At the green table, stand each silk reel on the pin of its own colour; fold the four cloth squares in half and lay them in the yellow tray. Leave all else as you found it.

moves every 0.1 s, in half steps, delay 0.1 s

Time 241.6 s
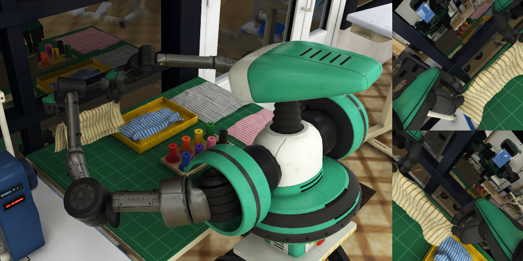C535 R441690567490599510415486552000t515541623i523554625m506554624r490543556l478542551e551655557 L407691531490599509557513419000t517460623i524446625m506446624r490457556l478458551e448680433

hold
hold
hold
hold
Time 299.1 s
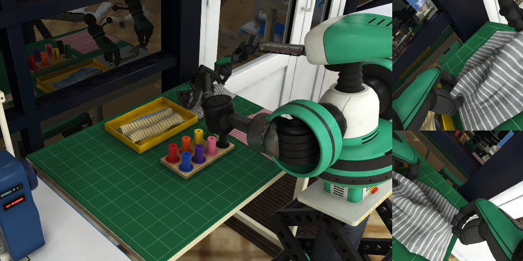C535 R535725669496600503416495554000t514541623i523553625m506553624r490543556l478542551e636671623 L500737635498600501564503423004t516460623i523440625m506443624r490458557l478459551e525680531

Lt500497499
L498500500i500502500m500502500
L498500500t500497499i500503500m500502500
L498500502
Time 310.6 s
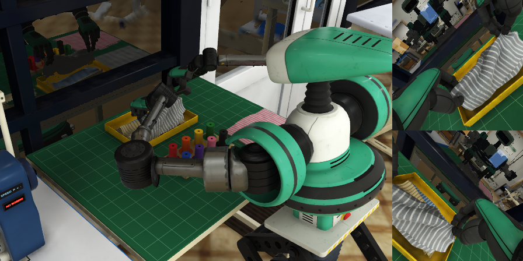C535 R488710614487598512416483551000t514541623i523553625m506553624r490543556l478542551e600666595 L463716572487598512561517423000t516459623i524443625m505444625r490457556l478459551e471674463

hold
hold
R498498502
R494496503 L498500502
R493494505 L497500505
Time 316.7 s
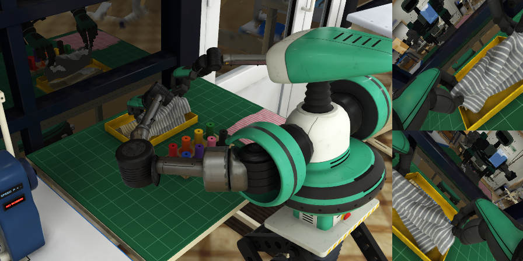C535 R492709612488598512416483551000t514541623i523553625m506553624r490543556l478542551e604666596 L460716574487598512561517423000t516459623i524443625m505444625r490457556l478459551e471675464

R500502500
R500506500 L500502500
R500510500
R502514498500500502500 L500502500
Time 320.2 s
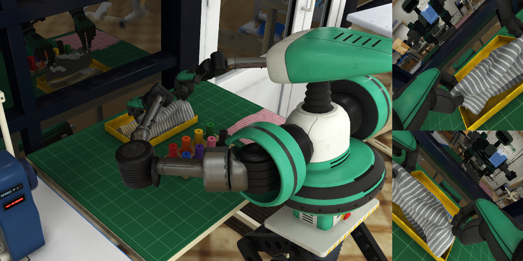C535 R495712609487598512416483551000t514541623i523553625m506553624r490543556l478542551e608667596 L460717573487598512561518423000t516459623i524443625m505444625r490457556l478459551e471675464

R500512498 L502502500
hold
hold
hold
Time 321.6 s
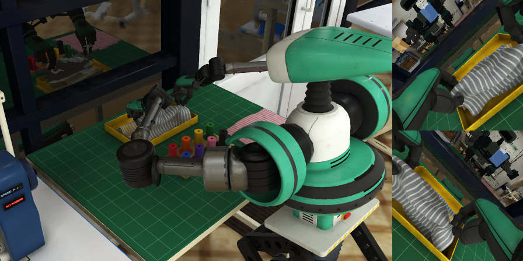C535 R494717609488598512416483551000t514541623i523553625m506553624r490543556l478542551e606669596 L458720575488599512562517423000t516459623i524443625m505444625r490457556l478459551e472676465

R493518507 L491514509
R491518509 L490514512
R490516512 L490514512
R490516512 L491512509
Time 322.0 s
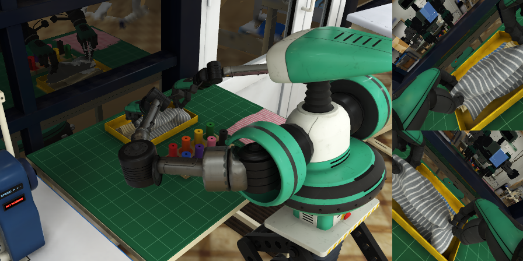C535 R492722611488598512416483551000t514541623i523553625m506553624r490543556l478542551e604671595 L456724577488599511562517423000t516459623i524443625m505444625r490457556l478459551e473678468

R491514509 L493510509
R491512507 L493508507502500500500
R493510507 L493508507
R495510507 L493506507
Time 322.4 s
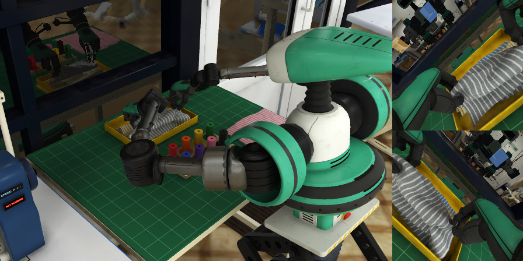C535 R490724613488598512416483551000t514541623i523553625m506553624r490543556l478542551e602672594 L455726579488599512562517423000t516459623i524443625m505444625r490457556l478459551e473678469

R493510507 L493506507
R493508507 L493506507
R493508507 L493506507
R493508507 L493506507
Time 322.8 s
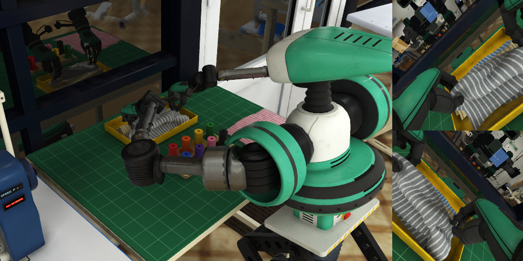C535 R489727615488598512416483551000t514541623i523553625m506553624r490543556l478542551e600673594 L453728580488599512562517423000t516459623i524443625m505444625r490457556l478459551e474679471

R495508507 L493504507
R495506505 L495504507
R495504505 L495502505
L498502502
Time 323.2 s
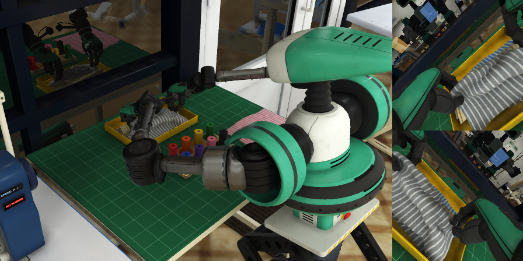C535 R487728616488598512416483551000t514541623i523553625m506553624r490543556l478542551e599674593 L452729582488598512562517423000t516459623i524443625m505444625r490457556l478459551e475680472

hold
R502500500
hold
Li498509497
R498498502t502509496i500497498m500498498r500499502l500499501 L498498500t501493497i499501499m501502498r500501502l500500501
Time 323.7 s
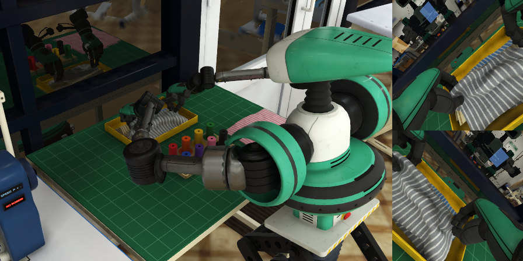C535 R487729617488598512416483551000t514541623i523553625m506553624r490543556l478542551e598674593 L451729582488598512562517423000t516459623i524443625m505444625r490457556l478459551e475680472

R497498505t501494500i501508500m501509500r500499503l501497503 L496498503t500513501i499487501m501486501r500503504l501503503
R495498505t501483501i501516500m501516501r500498508l501498507 L497498505t499527501i500479500m501478500r500502508l501502507
R493500507t500480502i500517501m501516502r500499505 L497500505t499529501i500478500m500476501r500501507
R493498505t500487501i500510501l500500504 L495500505m500486500l500500504
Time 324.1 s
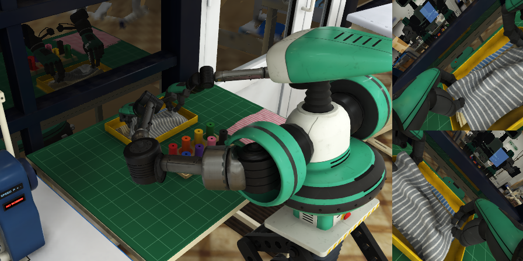C535 R487729618488598512416483551011t515536623i524561625m506562624r490541560l479539555e597674593 L451729583488598512562517423023t516470624i524432626m506432625r490460561l479461555e475680473

R493496505m500503500r500500502l500500502 L495498507t500507500i500495500r500500502
R495496507 L495498507l500500501
R495496507r500500502 L495498507r500500501
R493496507r500500502 L493500507
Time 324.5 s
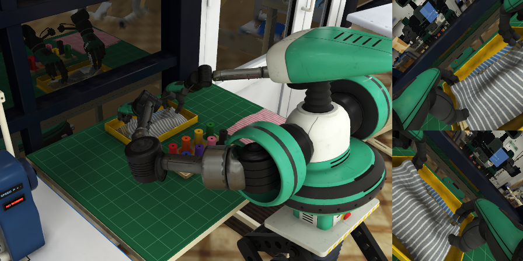C535 R485728619488598512416483551033t515523624i524571626m507571625r490540564l478539559e596674592 L449729584488598512562517423054t515488624i524419625m506419625r490460565l478461559e476680474

R491494507 L493500505
R491492507 L495498505
R491490509 L495496507
R493486509 L495498507
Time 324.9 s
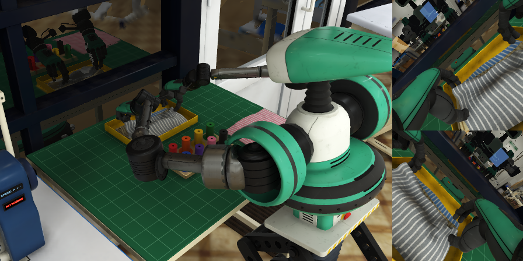C535 R483727621488598512416483551033t515522624i524571626m507571625r490540566l479539559e593673591 L448729585488598512562517423054t515488624i524419625m506418625r490460566l478461559e476680476

R495482507 L495500507
R497478505 L495498505
R498474502 L495496505e501490506
R500468500 L497498505
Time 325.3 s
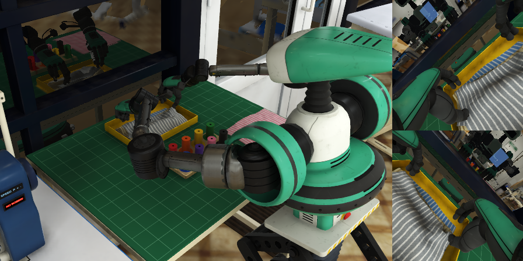C535 R482724622488598512416483551033t515522624i524571626m507571625r490540566l479539559e592672591 L447729587488598512562517423054t515488624i524419625m506418625r490460566l478461559e477680478

R500466498 L498498502
R502468498
R503472495
R503478495
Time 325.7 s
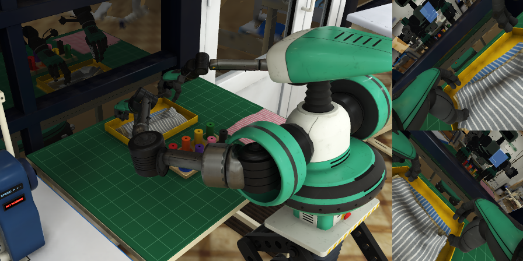C535 R482717622487598513416483551033t515522624i524571626m507571625r490540566l479539559e593669592 L446729587488598512562517423054t515488624i524419625m506418625r490460566l478461559e477678478

R504484497 L500500500
R504490499
hold
hold
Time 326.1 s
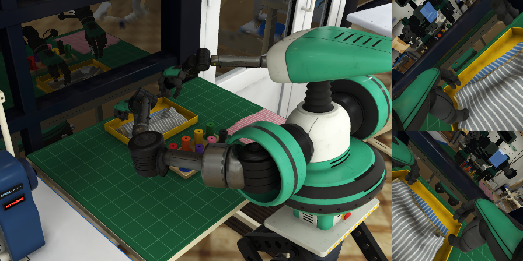C535 R483714622488598513416483551033t515522624i524571626m507571625r490540566l479539559e594668592 L446729587488598512562517423054t515488624i524419625m506418625r490460566l478461559e477678478

L500498500
hold
L497498505
L494500511
L490502514
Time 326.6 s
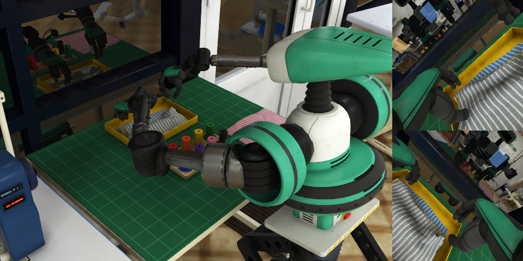C535 R483714622488598512416483551033t515522624i524571626m507571625r490540566l479539559e594668592 L445729589488598512562517423054t515488624i524419625m506418625r490460566l478461559e478678480

L488504516
L490506514
L492508511
L495508509
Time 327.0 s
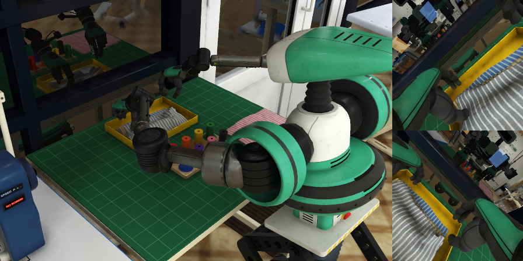C535 R483714622488598512416483551033t515522624i524571626m507571625r490540566l479539559e594668592 L443730591488599512562517423054t515488624i524419625m506418625r490460566l478461559e479679483

L495506507
L495504505
L493500505
L491500505
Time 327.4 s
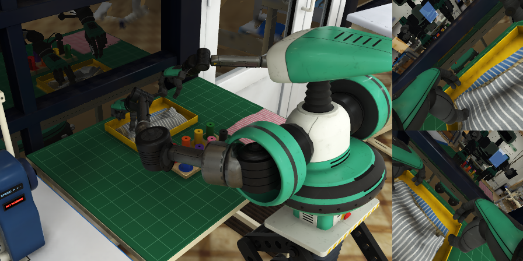C535 R483714622488598512416483551033t515522624i524571626m507571625r490540566l479539559e594668592 L441731593488599512562517423054t515488624i524419625m506418625r490460566l478461559e481679486

L491498507
L491498507
L491498505
L493498505
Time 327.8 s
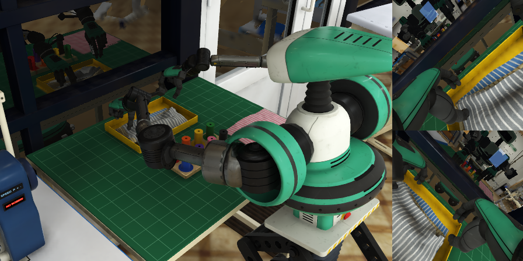C535 R483714622488598512416483551033t515522624i524571626m507571625r490540566l479539559e594668592 L439731594488599512562517423054t515488624i524419625m506418625r490460566l478461559e483679488

L495496505
L497498505
hold
hold
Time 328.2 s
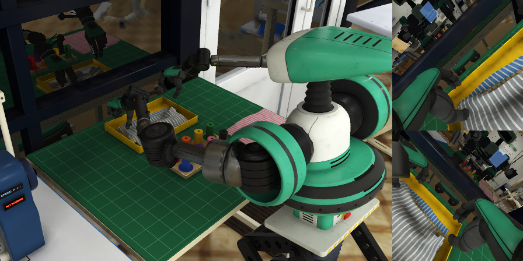C535 R483714622488598512416483551033t515522624i524571626m507571625r490540566l479539559e594668592 L439731595488598512562517423054t515488624i524419625m506418625r490460566l478461559e484679490

L500498498
hold
L500492500
L500486500
L502482498
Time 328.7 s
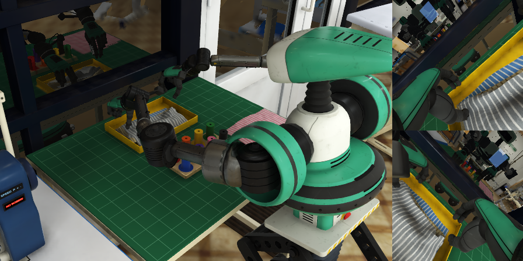C535 R483714622488598512416483551033t515522624i524571626m507571625r490540566l479539559e594668592 L438730595488598512562517423054t515488624i524419625m506418625r490460566l478461559e483678489

L503480493
L504476489498498498500
L508472485
L509472476497496496500
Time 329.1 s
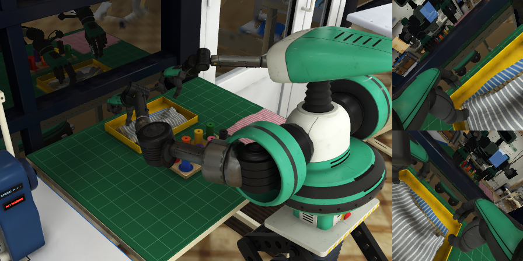C535 R483714622488598512416483551033t515522624i524571626m507571625r490540566l479539559e594668592 L439726594488599511562516424054t515488624i524419625m506418625r490460566l478461559e481677487

L510472470497494494500
L513476466495494495500
L515482461495494495500e479486467
L515488463495494495500
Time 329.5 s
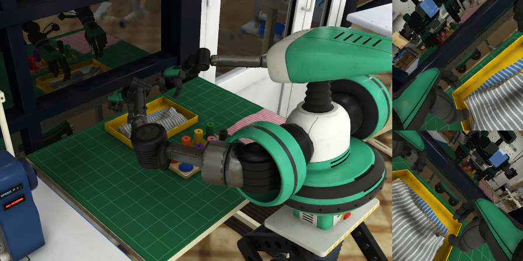C535 R483714622488598512416483551033t515522624i524571626m507571625r490540566l479539559e594668592 L441721588490599509565513426054t515488624i524419625m506418625r490460566l478461559e478675482

L515490465495496495500
L514494470495496495500
L510498474497496496500
L508498483497498496500
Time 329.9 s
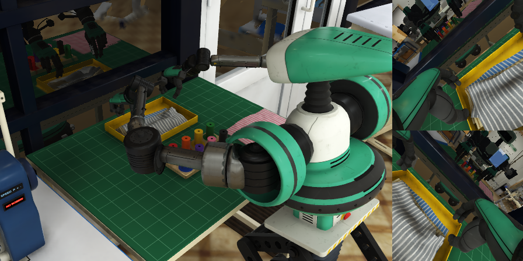C535 R483714622488598512416483551033t515522624i524571626m507571625r490540566l479539559e594668592 L445719580494600506569508428054t515488624i524419625m506418625r490460566l478461559e474674474

L504498489
hold
L500500498500498500500
hold
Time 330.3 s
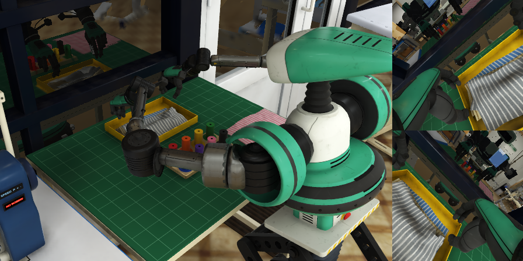C535 R483714622488598512416483551033t515522624i524571626m507571625r490540566l479539559e594668592 L446719578495600505569507428054t515488624i524419625m506418625r490460566l478461559e474674473

hold
Li498503500m498503500
Li499502501m498502501
Li500504500m499504499
Li501505500m499504499
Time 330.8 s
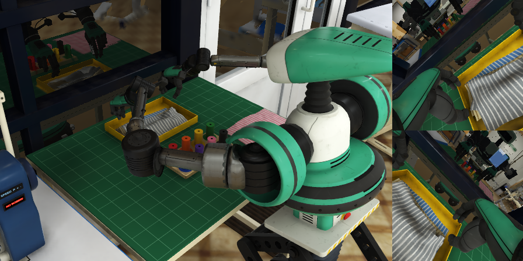C535 R483714622488598512416483551033t515522624i524571626m507571625r490540566l479539559e594668592 L446719578495600505570507429052t515488624i523421626m505421626r490460566l478461559e474674473

Lm500504499
Li501505500m500504499
Li501504499m500504499
Li500504499m500504499
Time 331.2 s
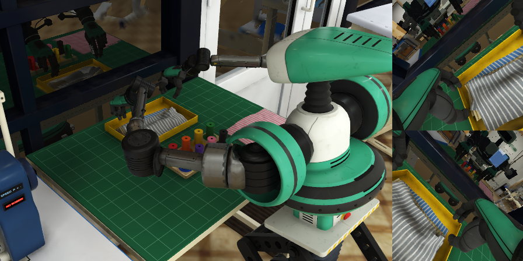C535 R483714622488598512416483551033t515522624i524571626m507571625r490540566l479539559e594668592 L446719578495600505570507429046t515488624i524427626m504426624r490460566l478461559e474674473

Li499504499m500504499
Li499504499m500504499
Li500504499m500504499
Li500504499m500504499
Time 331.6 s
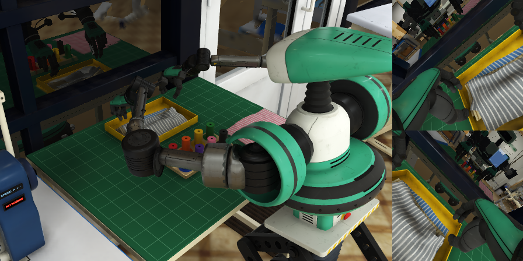C535 R483714622488598512416483551033t515522624i524571626m507571625r490540566l479539559e594668592 L446719578495600505570507429041t515488624i523432624m504431623r490460566l478461559e474674473

Li500504499m500504499
L501502504i499504499m500504499
L499506508500502500500i499504499m500504498
R500500500 L500512512i499504499m500504498
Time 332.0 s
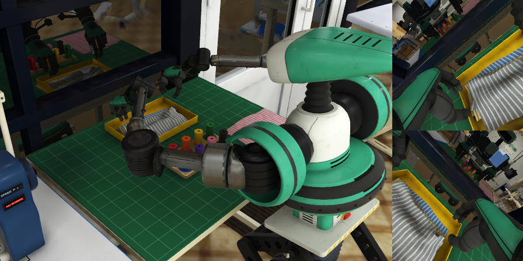C535 R483714622488598512416483551033t515522624i524571626m507571625r490540566l479539559e594668592 L446719578495600505570507429036t515488625i523437623m504436622r490460566l478461559e474674474

L498516516502502502500i500504499m500504498
L499520522505504503500i500504499m500504498
L500522526i500504499m500504498
L498524527502504502500i499504498m500504498
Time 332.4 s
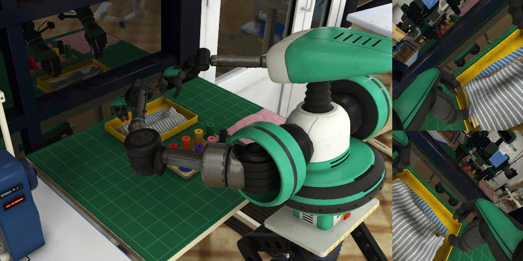C535 R483714622488598512416483551033t515522624i524571626m507571625r490540566l479539559e594668592 L445723583494600507568509427031t515488625i523442622m504441619r490460566l478461559e476676478

L500522524505504503500i499504498m500504498
L499520522i499504498m500504498
L499518518502502502500i500504498m500504498
L500518512i500504498m500503498
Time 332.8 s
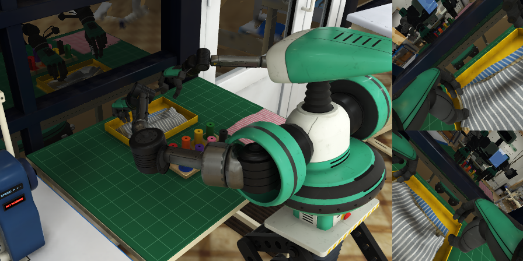C535 R483714622488598512416483551033t515522624i524571626m507571625r490540566l479539559e594668592 L445728588493599509566511426026t515488625i521447619m504446616r490460566l478461559e479678482

L499518504i500504498m500503498
L498516502i499504498m500503498
L498512502i499504498m500503498
L498510500i499504498m500503498
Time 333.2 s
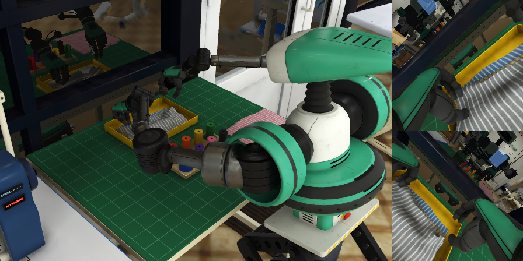C535 R483714622488598512416483551033t515522624i524571626m507571625r490540566l479539559e594668592 L444731589493599509566512426022t515488625i521452617m504449614r490460566l478461559e480679483

L498508500i500504498m500503498
L498504502i500504498m500503498
L497502505i500503498m501503498
L495500505i499503498m501503498
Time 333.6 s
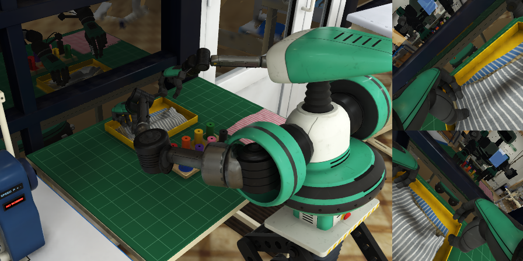C535 R483714622488598512416483551033t515522624i524571626m507571625r490540566l479539559e594668592 L444733590492599509566512426017t515488625i521457614m504454611r490460566l478461559e480680484

L495498505i499503498m500503498
L493498507i500503498m499503498
L493500507i500503497m499503497
L497500505i500503497m499503497
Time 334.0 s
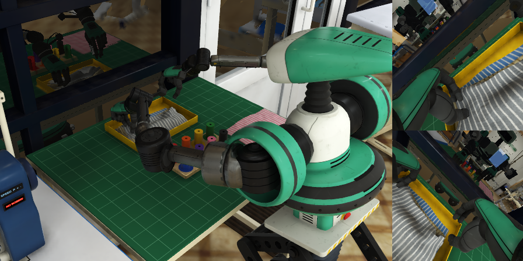C535 R483714622488598512416483551033t515522624i524571626m507571625r490540566l479539559e594668592 L442733591493599509566512426013t515488625i520463611m505457609r490460566l478461559e482680486

Li500503497m499503497
Li500502498m499503497
Li500501498m499503497
Li500501499m499503497
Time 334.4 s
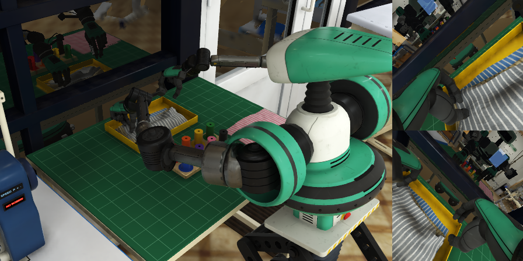C535 R483714622488598512416483551033t515522624i524571626m507571625r490540566l479539559e594668592 L442733591492599509566512426009t515488625i520467607m504460606r490460566l478461559e482680487

L500500500i500500499m499503497
L498500502i500500499m500503497
L499500504m500502497
L497500505i500500499m500502497
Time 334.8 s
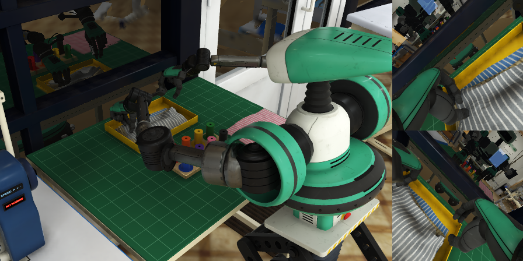C535 R483714622488598512416483551033t515522624i524571626m507571625r490540566l479539559e594668592 L442733592492599509566512426007t515488625i520468605m503463603r490460566l478461559e482680487

L496502503m500502497
L498500502i500500499m500502497
L497500505i500500499m500502497
L497500505m500502497
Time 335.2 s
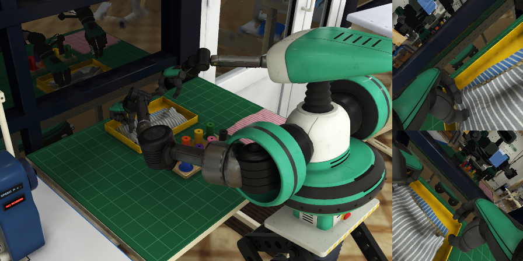C535 R483714622488598512416483551033t515522624i524571626m507571625r490540566l479539559e594668592 L441734592493599509566512426007t515489625i520468603m503465599r490460566l478461559e483680488

L497500505i500501499m500502497
L496500503i500501499m500502497
L496500503m500502497
L496500503m500502497
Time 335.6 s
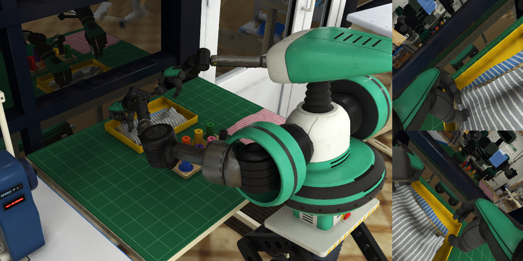C535 R483714622488598512416483551033t515522624i524571626m507571625r490540566l479539559e594668592 L440734593493599509566512426005t515488624i520469602m503468595r490460566l478461559e484680490

Li500500499m500502497
Lm501502497
Lm501502497
L500500500i500500499m501501497
